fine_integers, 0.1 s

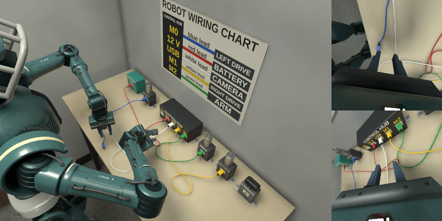R 484 -108 118, 68 31 -66, -2 -90 -44, 34. L 327 62 89, 0 0 -100, 95 -32 0, 34. Base. Camera 130 -699 954, 43 57 -70, 80 -60 0
48435,-10792,11807,-25269,2516,-9954,3387,32700,6234,8873,25564,18256,88,3384,0,0,0

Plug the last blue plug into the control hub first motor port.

45987,-12077,12127,-24033,3104,-9754,3387,30100,5112,6884,24975,19073,90,3384,-1,-21,0
